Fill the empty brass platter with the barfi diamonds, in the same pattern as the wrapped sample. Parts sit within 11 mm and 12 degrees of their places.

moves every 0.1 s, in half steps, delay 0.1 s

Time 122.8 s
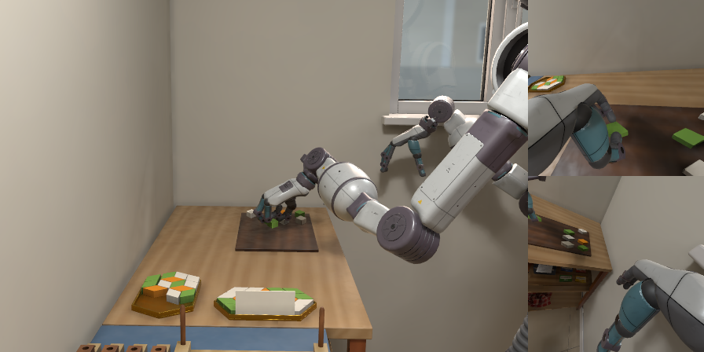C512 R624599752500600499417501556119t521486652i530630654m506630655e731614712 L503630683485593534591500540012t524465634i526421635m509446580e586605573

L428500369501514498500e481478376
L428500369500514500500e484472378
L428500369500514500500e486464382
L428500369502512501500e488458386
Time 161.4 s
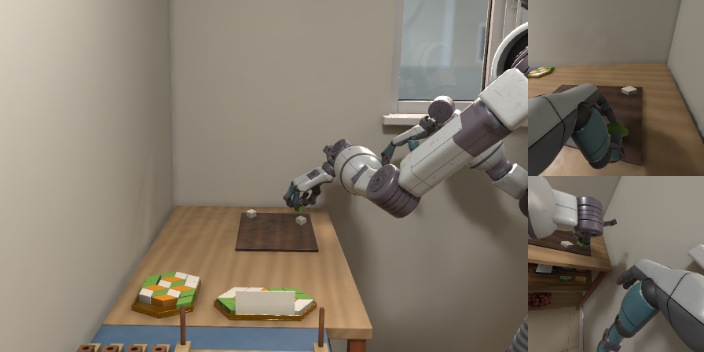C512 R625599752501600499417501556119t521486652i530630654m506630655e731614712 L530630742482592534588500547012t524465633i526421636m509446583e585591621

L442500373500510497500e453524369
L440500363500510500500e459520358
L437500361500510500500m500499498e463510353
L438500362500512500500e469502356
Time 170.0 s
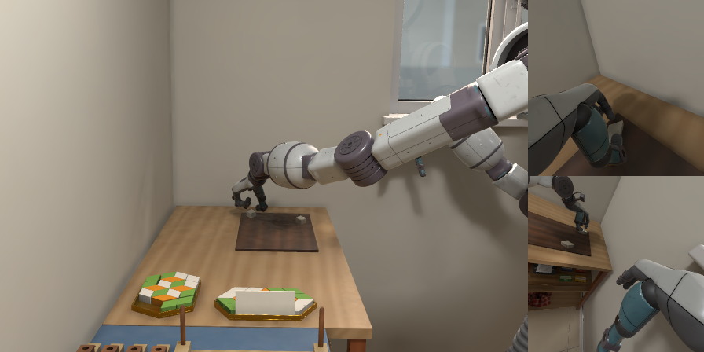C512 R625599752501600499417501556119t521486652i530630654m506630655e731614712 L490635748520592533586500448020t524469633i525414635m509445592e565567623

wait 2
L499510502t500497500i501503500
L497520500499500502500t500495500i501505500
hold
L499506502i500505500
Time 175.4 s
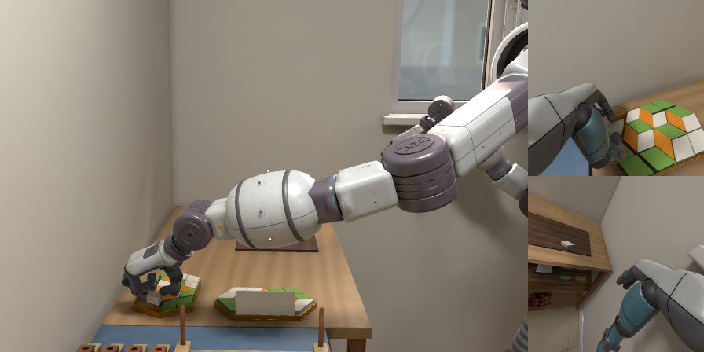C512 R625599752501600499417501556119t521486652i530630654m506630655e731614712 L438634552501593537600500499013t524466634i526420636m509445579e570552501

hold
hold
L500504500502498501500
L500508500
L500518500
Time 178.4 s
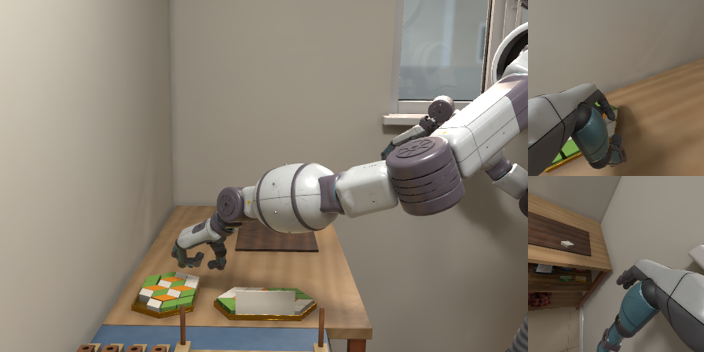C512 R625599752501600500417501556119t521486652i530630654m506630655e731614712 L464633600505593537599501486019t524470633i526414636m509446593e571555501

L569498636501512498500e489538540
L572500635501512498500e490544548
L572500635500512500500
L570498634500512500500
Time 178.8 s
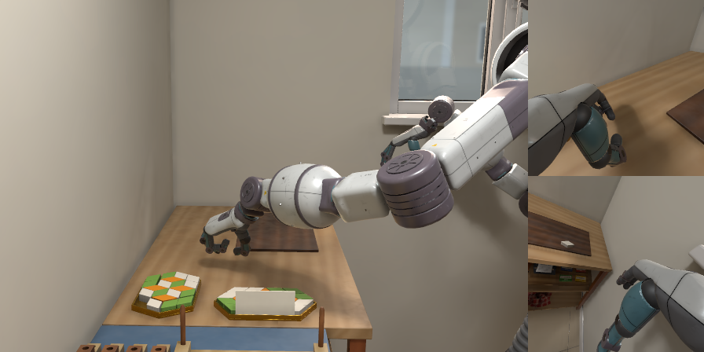C512 R624599752501600500417501556119t521486652i530630654m506630655e731614712 L479633627508593537597500478019t524470633i526414636m509446593e569563510

L572502635501512498500
L572500635501512498500e489548573
L569498636500512500500e486544578
L570498634500512500500e489544585
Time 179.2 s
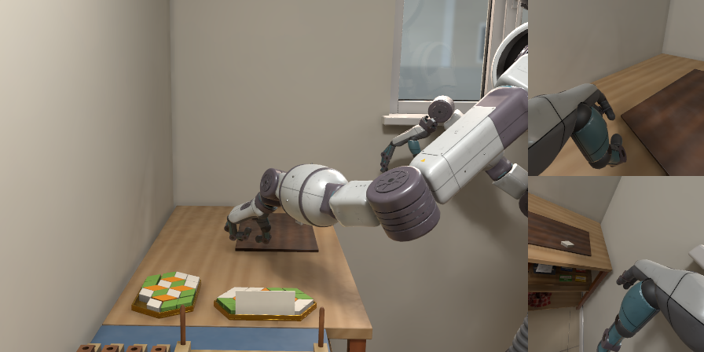C512 R624599752501600500417501556119t521486652i530630654m506630655e731614712 L493632655512593536595500470019t524470633i526414636m509446593e567574525

L572502635500512500500e492546591
L570500634500512500500e494542595
L572500635500512500500e495538600
L570498634500512500500e499534604
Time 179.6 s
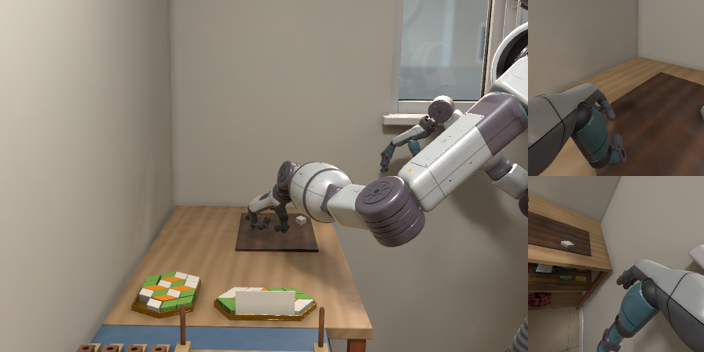C512 R624599752501600500417501556119t521486652i530630654m506630655e731614712 L508633682515593535592499462019t524470633i526414636m509446593e566582545

L570498634500510500500e501530608
L572500635500510500500e505526611
L571502633500512500500e507522610
L566500626502512501500e510518607
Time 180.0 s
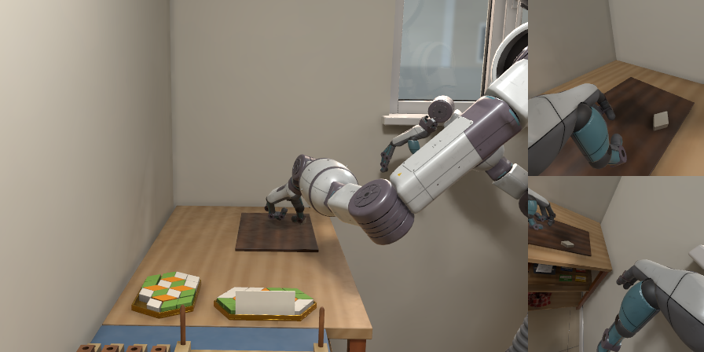C512 R625599752501600500417501556119t521486652i530630654m506630655e731614712 L523633710518593533589499454019t524470633i526414636m509446593e566588567

L557506606502508501500e512514591
L545516582500506500500
L527516549500504500500
L513510526
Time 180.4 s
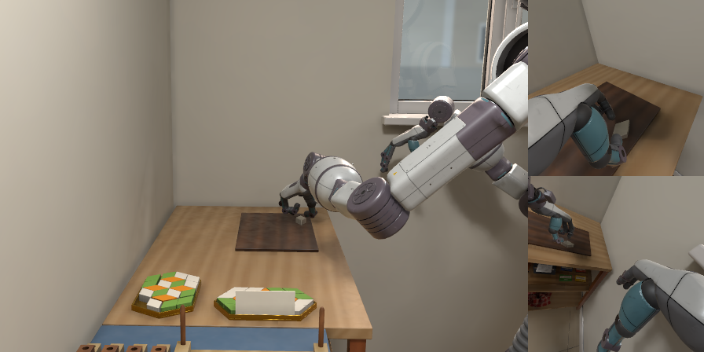C512 R625599752501600499417501556119t521486652i530630654m506630655e731614712 L532635728520593532587499450019t524470633i526414636m509446593e569590583

hold
hold
hold
L500500500
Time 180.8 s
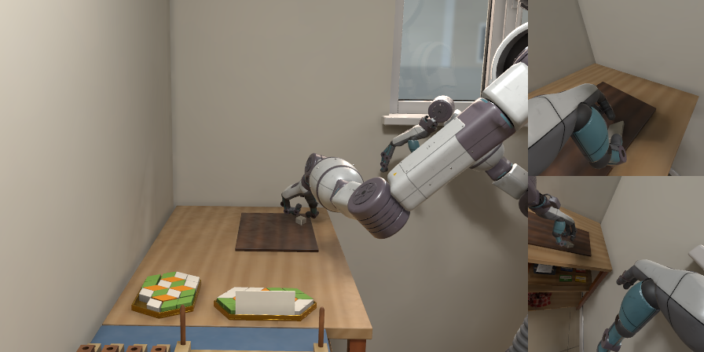C512 R625599752501600499417501556119t521486652i530630654m506630655e731615712 L533636729520593532587499450019t524470633i526414636m509446593e569590584

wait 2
L500510500t500496500i500504500
L499520502500502500500t500495500i500506500
L500518500
Li501506500
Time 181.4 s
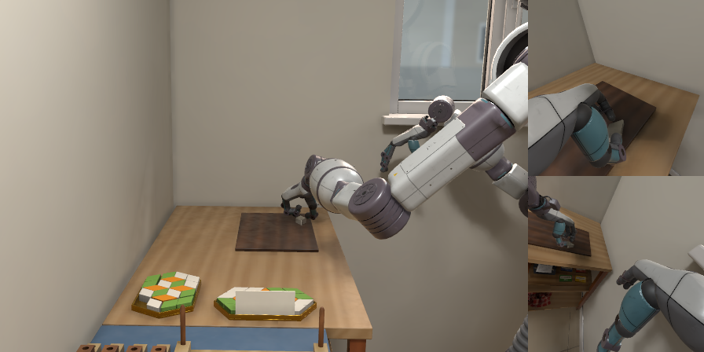C512 R625599752501600499417501556119t521486652i530630654m506630655e731615712 L533638729520593532586499449013t524466633i526419636m509446593e570591584

Lt500503499i500501499
Lt501500498i501503498m500500498
Lt501495498i501505497m500501496
Lt501492498i501507497
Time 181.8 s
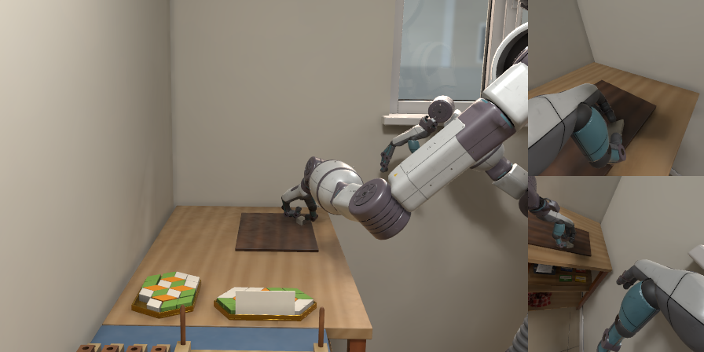C512 R625599752501600499417501556119t521486652i530630654m506630655e731615712 L533638729520593532586499449014t524467633i526421635m509446592e570591584

L499496502t500493498m500500496
L499482502t500493497i501508497m500500496
L497464498m500500496
L486458479502498501500m500500496
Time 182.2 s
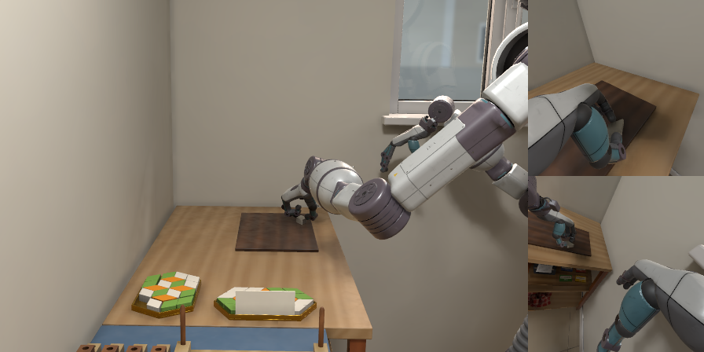C512 R624599752501600499417501556119t521486652i530630654m506630655e731615712 L532636729520593532586499449013t524466634i526420635m509446586e569590584

L475466455500496500500m500500496
L457482423500494500500e482484432
L441492400500492500500m500500497e483482412
L429500380500490500500e486480398
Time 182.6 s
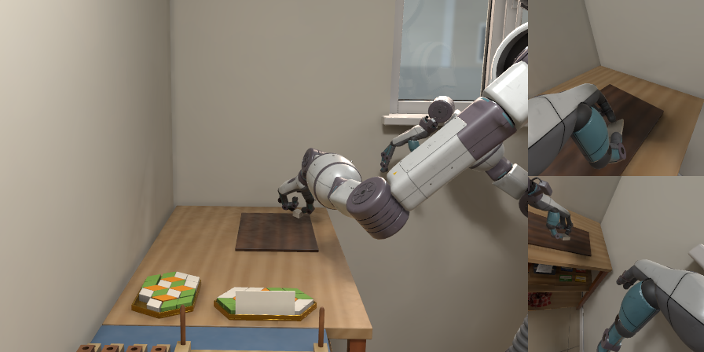C512 R625599752500600499417501556119t521486652i530630654m506630655e731614712 L526630718518593533588500452013t524466634i526420635m509446582e566587571

L425502372500488497500m500499498e492480394
L422498370501488498500e493474393
L423500368500490500500m500498498e496470395
L423502368500490500500e498468399
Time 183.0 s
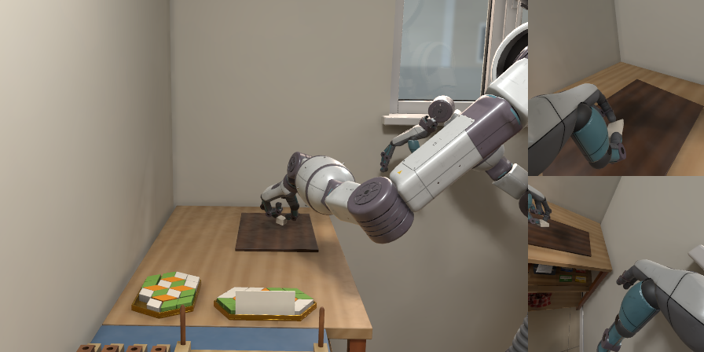C512 R624599752500600499417501556119t521486652i530630654m506630655e731614712 L511630692515592535591500459013t524466634i526420635m509445580e565583550

L422500370498488499500e500464406
L422500370498488499500e502462410
L423500368500488500500e504458414
L423500368500490500500
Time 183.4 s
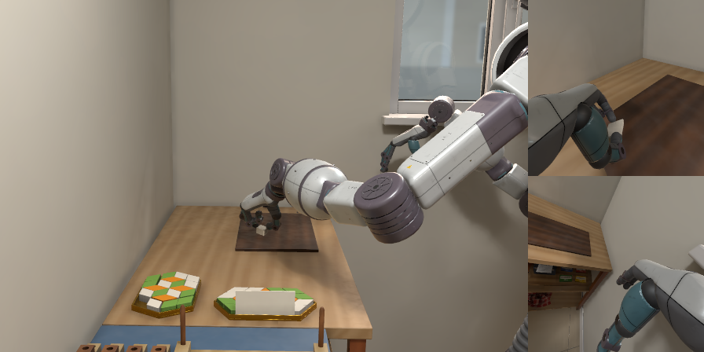C512 R624599752500600499417501556119t521486652i530630654m506630655e731615712 L493630662512593536595500468014t524466634i526420635m509444578e565575531

L423500368500490500500
L422502370500488500500
L424502371500488500500
L423500368500488500500e506454444
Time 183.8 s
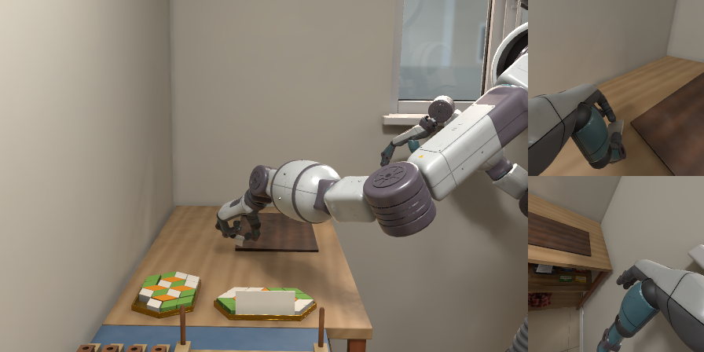C512 R625599752500600499417501556119t521486652i530630654m506630655e731614712 L479630638510592537597500474014t524466634i526420635m509444578e567567517

L423500368500488500500e504452450
L423500368500488500500e503458457
L423502368499488502500e504466465
L422500370499488502500e502470471
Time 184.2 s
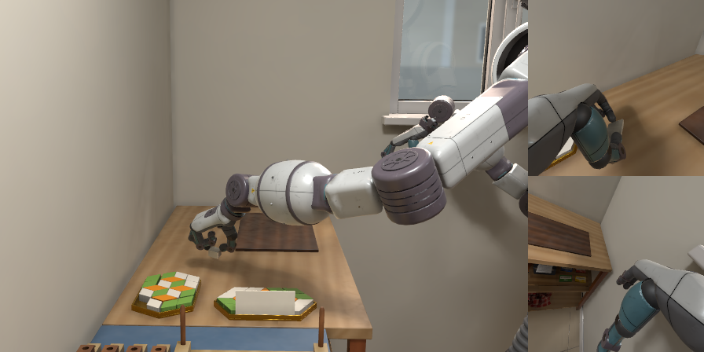C512 R625600752501600499417501556119t521486652i530630654m506630655e731615712 L461631608507592538599500483014t524466634i526420635m509444578e568558508

L422496370500488500500
L423502368498488499500
L422500370499488502500
L424500371499488502500
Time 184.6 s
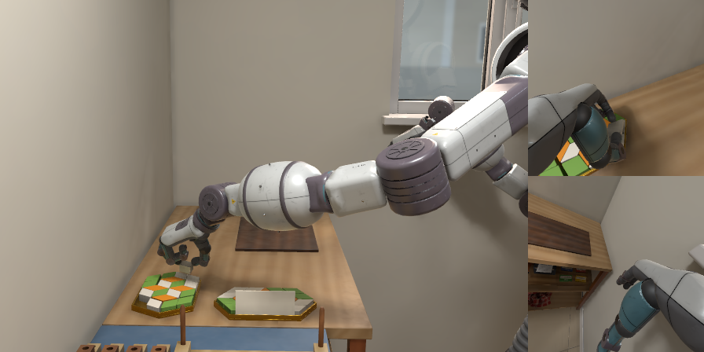C512 R625599752501600499417501556119t521486652i530630654m506630655e731615712 L447630585504592538600500490014t524466634i526420635m509444578e567554505

L429504377499488502500
L438510398499490502500
L452520422499492502500
L472520452
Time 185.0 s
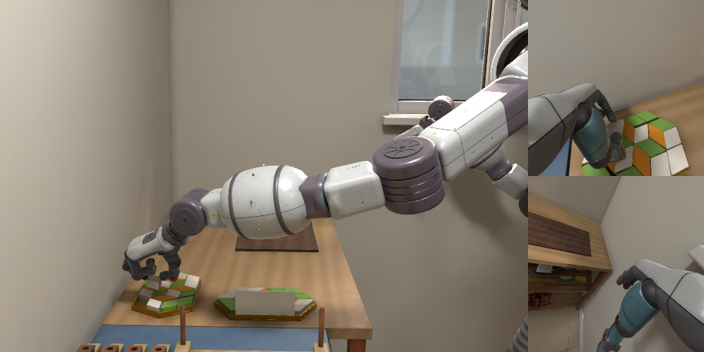C512 R624599752501600500417501556119t521486652i530630654m506630655e731615712 L433631562501592539600500497014t524466634i526420635m509444578e565556510

L484512475
hold
hold
hold
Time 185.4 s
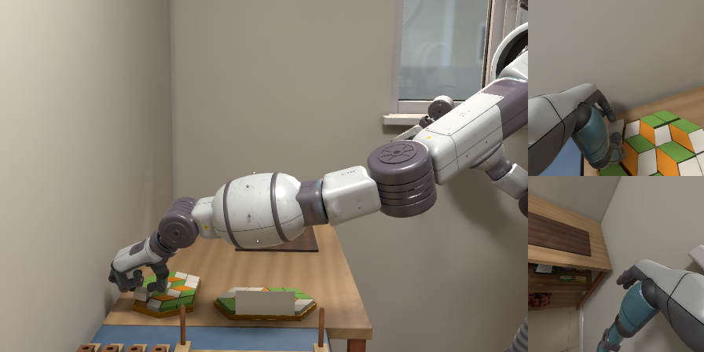C512 R624599752501600499417501556119t521486652i530630654m506630655e731615712 L430634557500592538600500498014t524466634i526420635m509444578e564557511

hold
hold
L499504502498498499500
L499510502
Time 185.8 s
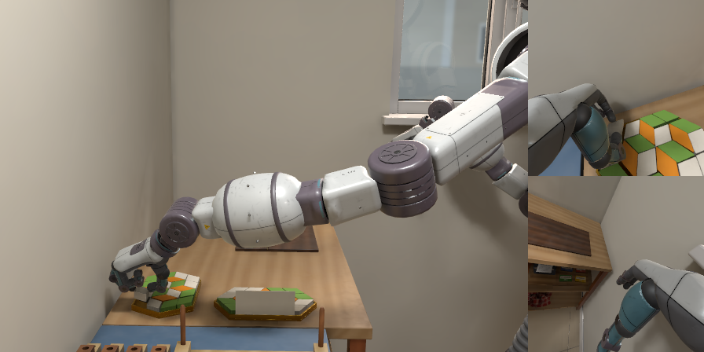C512 R624599752501600499417501556119t521486652i530630654m506630655e731615712 L430634557500593538600500499014t524466634i526420635m509444578e564557511

L499518502
L500522500
L500518500
L501512498
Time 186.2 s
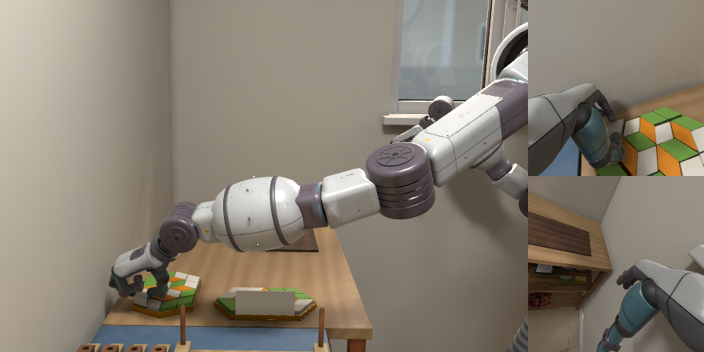C512 R624599752501600499417501556119t521486652i530630654m506630655e731615712 L430638557501593538600500499014t524466634i526420635m509444578e564559514

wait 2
L500500500
hold
Lt499495498i501507498
L500502500t500498499i501502499
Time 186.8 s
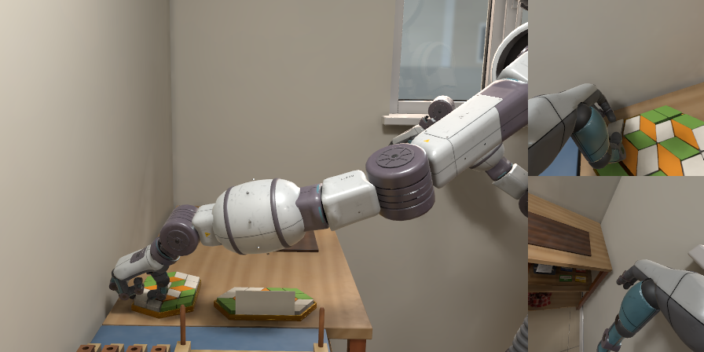C512 R624599752501600499417501556119t521486652i530630654m506630655e731615712 L430638557500593537600500499014t524466634i526420635m509444578e564559514

Lt500501500i500499500
hold
L500498500t500502500i499499500e498490496
L500484500t500502500i500498500
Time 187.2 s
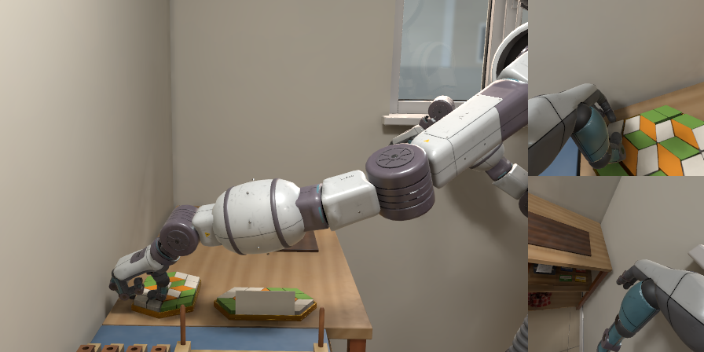C512 R625599752501600499417501556119t521486652i530630654m506630655e731615712 L430638557500593537600500499014t524466633i526419636m509444578e564559514

L501468498t500504501i500496500
L510456487t500506500i499492499m500501506
L518452471t500508501i499491499m500501507
L531444451t500505500m500500507
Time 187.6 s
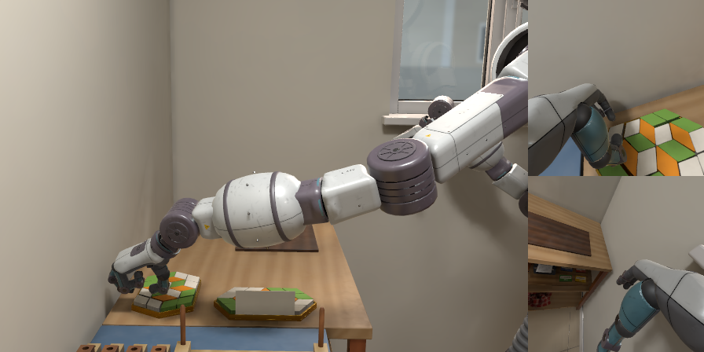C512 R624599752501600499417501556119t521486652i530630654m506630655e731614712 L432630554500593537600500499025t524473634i525412635m509445583e566553507

L544440435m500500507
L552428421m500500507
L554422415m500501505
L556434417
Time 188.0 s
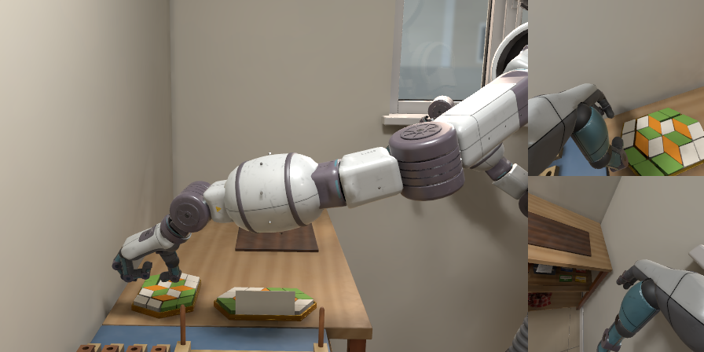C512 R624599752500600499417501556119t521486652i530630654m506630655e731614712 L440619542500593537600501500028t524475634i525409635m509445591e574538489

L553454420m500500501
L545478433
L532492446
L520500468
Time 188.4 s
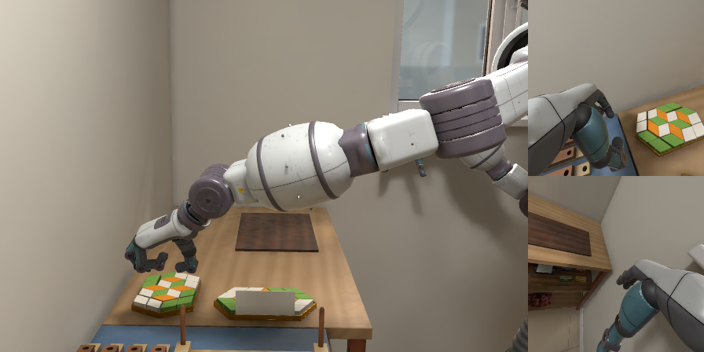C512 R625599752500600499417501556119t521486652i530630654m506630655e731614712 L450611527500593537600501499028t524475634i525409635m509445592e580521479

L509500482
hold
hold
L501500498
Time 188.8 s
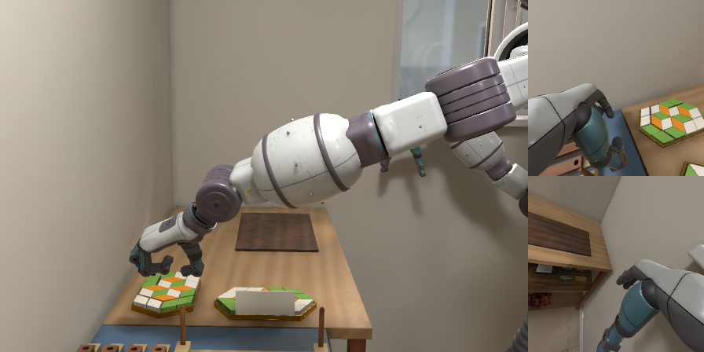C512 R625599752501600499417501556119t521486652i530630654m506630655e731614712 L452611524500593537600500499028t524475634i525409635m509445592e581519479

L501500498
hold
hold
hold
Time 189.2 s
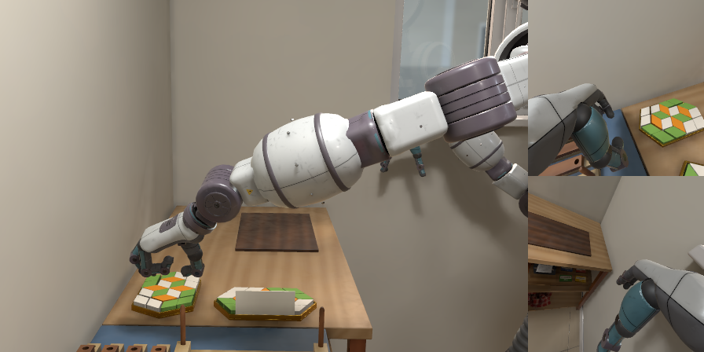C512 R624599752501600499417501556119t521486652i530630654m506630655e731614712 L452611523500593537600500499028t524475634i525409635m509445592e581518479

hold
hold
hold
hold
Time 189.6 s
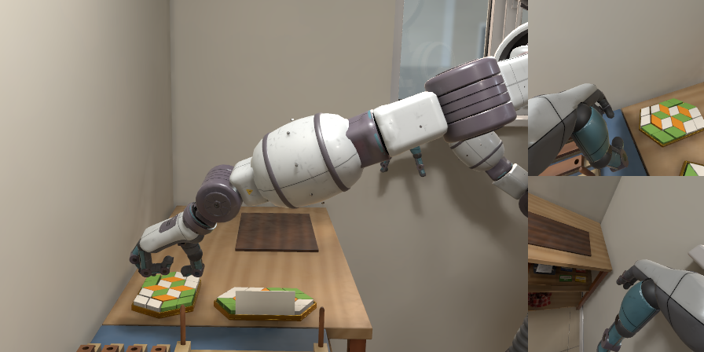C512 R624599752501600499417501556119t521486652i530630654m506630655e731614712 L452611523500593537600500499028t524475634i525409635m509445592e581518479

hold
hold
hold
hold
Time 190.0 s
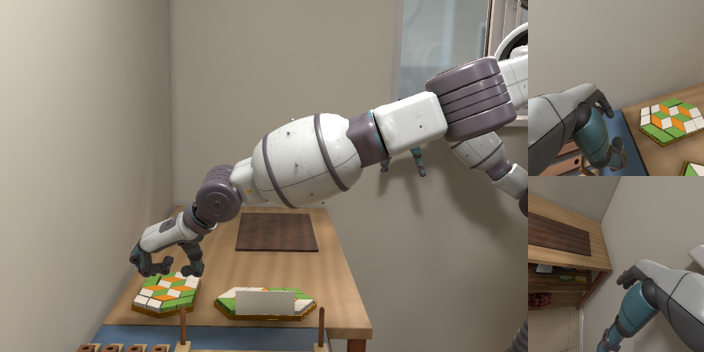C512 R624599752501600499417501556119t521486652i530630654m506630655e731614712 L452611523500593537600500499028t524475634i525409635m509445592e581518479

done
